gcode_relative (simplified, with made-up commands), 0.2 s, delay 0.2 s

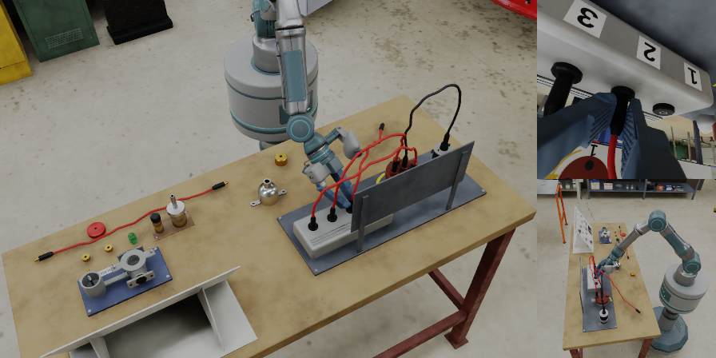R 684 -193 88, 69 17 -70, -18 98 6, 13. Base. Camera 1378 -853 1212, -59 34 -73, 56 83 -6

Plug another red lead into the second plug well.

G91 G1 X0.1 Y0.4 Z-0.7 A0.2 B0.2 C0.2 S26.1
